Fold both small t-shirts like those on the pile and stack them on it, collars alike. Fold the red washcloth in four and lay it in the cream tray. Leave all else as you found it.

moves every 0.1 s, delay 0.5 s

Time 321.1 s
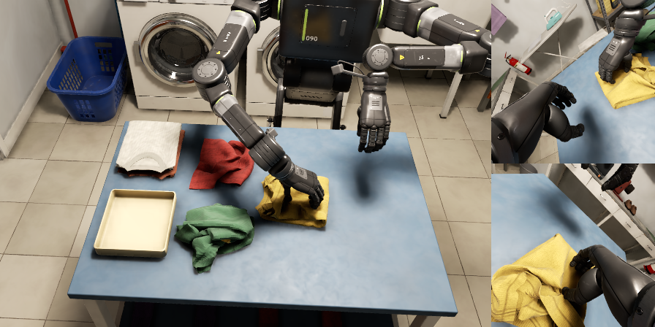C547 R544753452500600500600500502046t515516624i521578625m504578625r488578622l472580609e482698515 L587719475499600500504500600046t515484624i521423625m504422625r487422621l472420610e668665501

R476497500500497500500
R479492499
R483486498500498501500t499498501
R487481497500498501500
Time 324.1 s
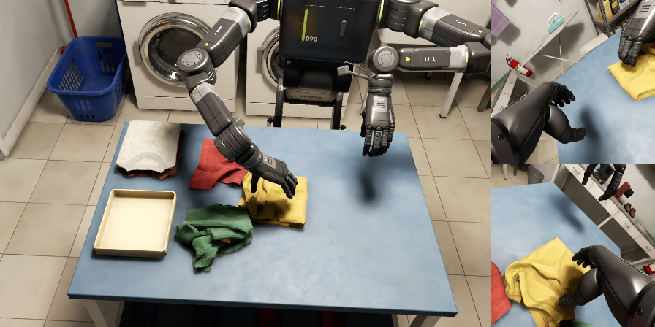C547 R526743453500600500600500502095t515492624i521602625m504602626r487601621l473599605e471693519 L591720472494600493506507600062t515492624i521415625m504415625r487414621l473411609e675668505

R504505506500504500500 L514502496493502504500l500499500
R503506505500503500500 L514502496493502504500l500499500
R502506503500503500500 L513502497493502503500
R501507503500503500500 L513502497492502502500l499498499
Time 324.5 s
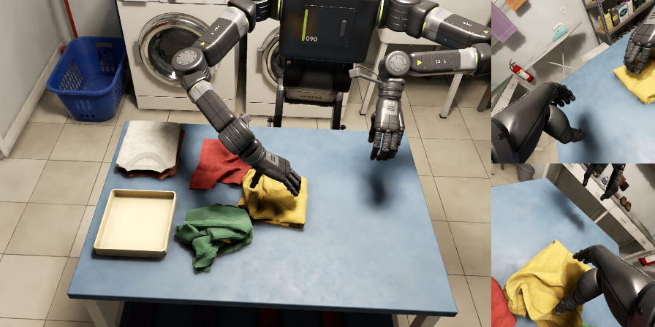C547 R528745456500600500600500494096t516488623i521602625m504606626r487606622l472604602e468695522 L597721469488598485508516598062t515492624i521415625m504415625r487414621l473415610e683672512

R500508502500503500500 L512502497492502502500
R500509502 L512502497493501503500e512503517
R500510502500501500500 L511501498493501503500l500499499
R501509501500501500500 L510501499493501502500l500499500
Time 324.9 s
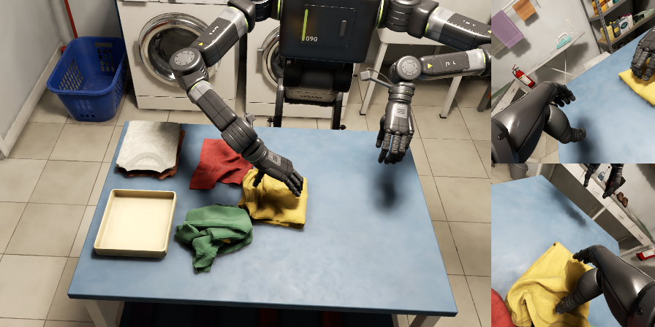C547 R530747458500600500599500490096t516488623i521602625m504606626r487606622l472605602e467696524 L601722467484596477510525596062t515492624i521415625m504415625r487414621l473415610e690675519

R500508501 L508501500494501501500l500499500
R500506501 L506500500495501501500
R499504501 L504500500l500498499
Ll499498499
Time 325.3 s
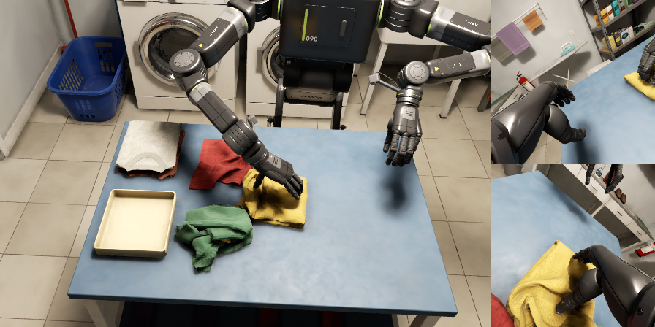C547 R530751458500600500599500487096t516488623i521602625m504606626r487606622l472605602e467698525 L606723465480593468511534593062t515492624i521415625m504415625r487414621l473417611e695677526

Ll500498499
L499498501499500500500l500499500
R500499501 Ll499494498
Re499496500
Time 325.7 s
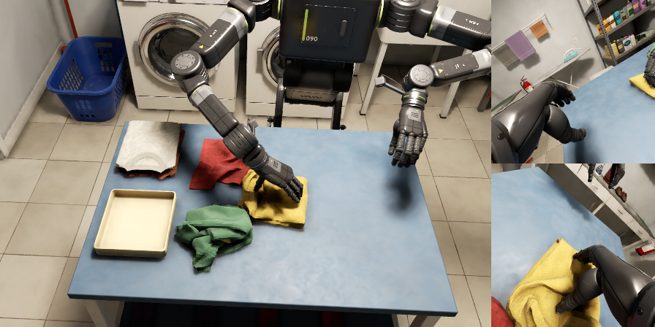C547 R530754459500600500599500486096t516488623i521602625m504606626r487606622l472605602e467700525 L609724464478590462512542590062t515492624i521415625m504415625r487414621l473416611e697678530

hold
Ll500499500
hold
Ll499499499
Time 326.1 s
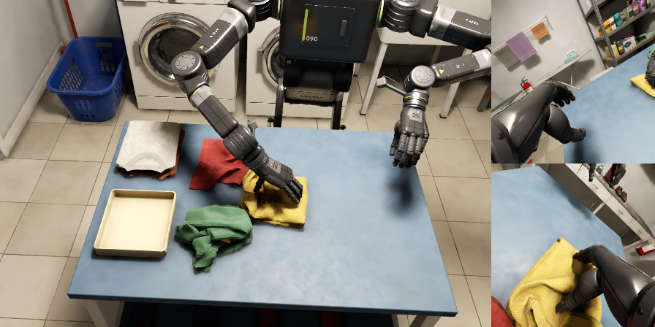C547 R530754458500600500599500486096t516488623i521602625m504606626r487606622l472605602e467700525 L609724464477589461512543590062t515492624i521415625m504415625r487414621l474417611e697679530

Ll499498499
hold
R501501501 Ll500499500
R502503501
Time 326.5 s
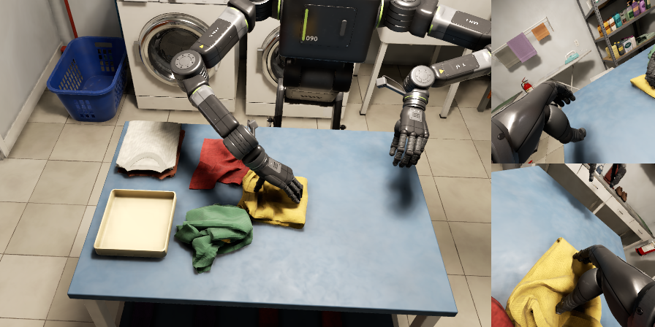C547 R530754458500600500599500486096t516488623i521602625m504606626r487606622l472605602e467699525 L609724464477589461512543590062t515492624i521415625m504415625r487414621l474415610e697678530

R507503500499501500500
R512501500499502500500 L500499501l499498499
R518499499500503500500 Ll499498499
R521499499500505500500 Ll500498499
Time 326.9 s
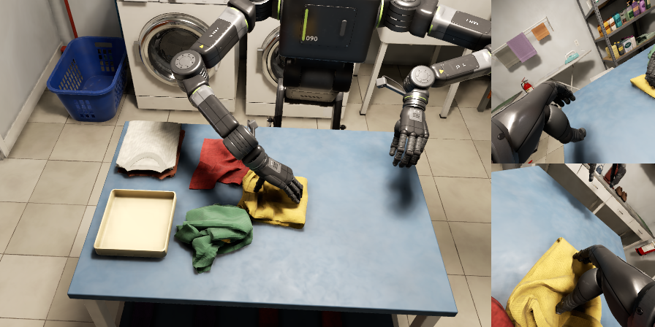C547 R530755458500600500599500486096t516488623i521602625m504606626r487606622l472605602e467699525 L609724464477589461512543590062t515492624i521415625m504415625r487414621l474417611e697678530

R522498498500507500500 Ll500499499
R521499499500508500500 Ll499494498
R518498499500510500500
R514499500500511500500
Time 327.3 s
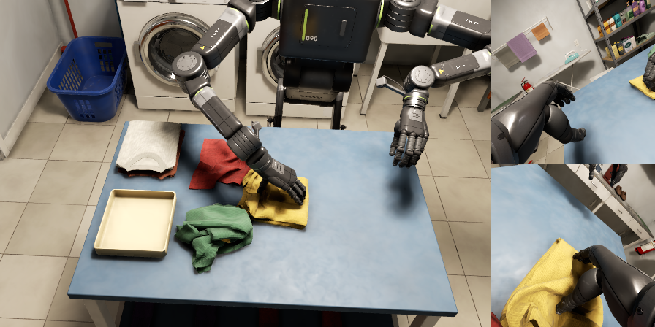C547 R536756458500600500599500483096t516488623i521602625m504606626r487606622l472605602e469700523 L609724464477589461512543590062t515492624i521415625m504415625r487414621l473417611e697678530

R510499501499512499500
R508499501499512499500 Ll500499500
R506499502500513500500e497495500
R506499501500513500500e498494499
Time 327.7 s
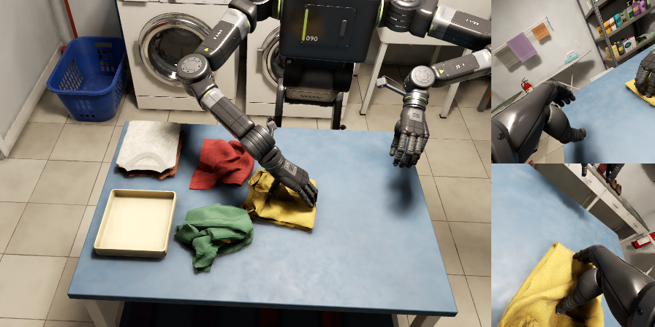C547 R543756457500600500596500473096t516488623i521602625m504606626r487606622l472605602e472700521 L609724464477589461512543590062t515492624i521415625m504415625r487414621l474416611e698678530

R505499501500513500500 Ll499498499
R504499501500512500500 Ll499498499
R503499502500512500500
R503499502500513500500 Ll500499500
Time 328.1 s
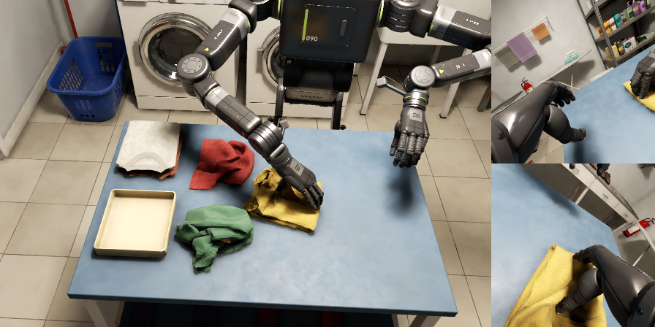C547 R547756457500600500590500456096t515488623i521602625m504606626r487606622l472605602e471699522 L609724464477589461512543590062t515492624i521415625m504415625r487414621l473415610e698678530

R503499502500513500500 Ll500499500
R503499501500513500500
R503499501500512500500 Ll500498499
R503499502500512500500
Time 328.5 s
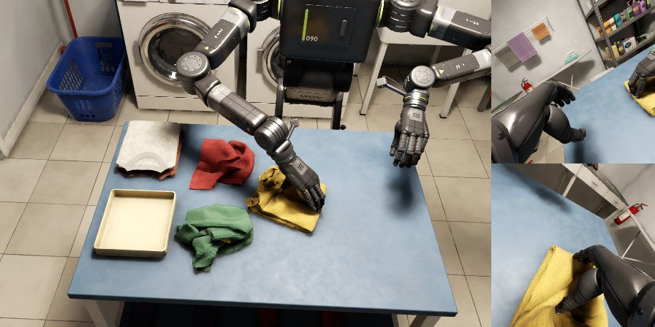C547 R548756457500600500581500441096t515488623i521602625m504606626r487607622l472605602e471698521 L609724464477589461512543590062t515492624i521415625m504415625r487414621l473416611e698678530

R502499502499513500500
R502499502499513500500 Ll500499500
R502499502500513500500 Ll500499500
R501499502500512500500 Ll498495498
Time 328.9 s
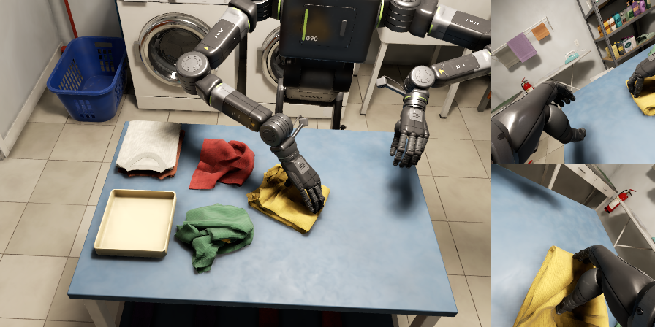C547 R550756457500600500571500430096t515488623i521602625m504606626r487607621l472605602e471698521 L609724464477589461512543590062t515492624i521415625m504415625r487414621l473416611e698678530

R501499503500512500500t499500500
R501499503500512500500 Ll499498499
R502499503500513500500e505502498 Ll500499499
R502499503500513500500t501500500 Ll500499500
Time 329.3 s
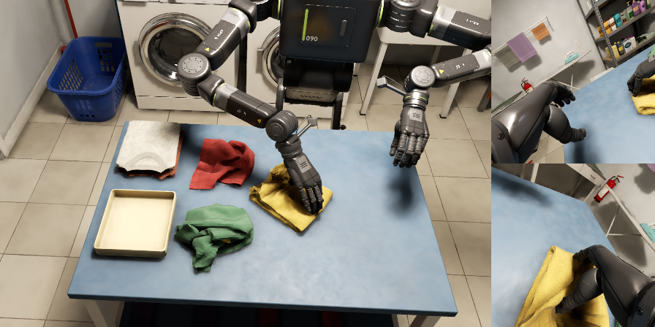C547 R551756457500600500558500419096t515488623i521602625m504606626r487607621l472605602e472700521 L609724464477589461512543590062t515492624i521415625m504415625r487414621l474417611e698678530

R502499503500513500500 Ll500499500
R501499503500512500500 Ll499494498
R501499503500512500500
R501499504500513500500 Ll500498499
